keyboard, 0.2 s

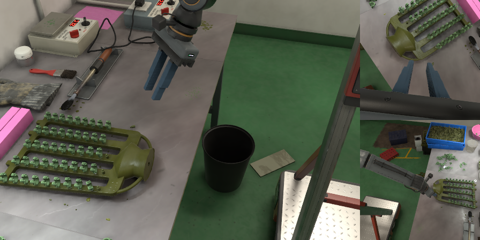R -70 578 714, -41 90 -16, -53 -9 84, 32. Camera 770, 0 69 72, 100 0 0

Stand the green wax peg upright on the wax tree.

> a27 f33 w18 e2 l6
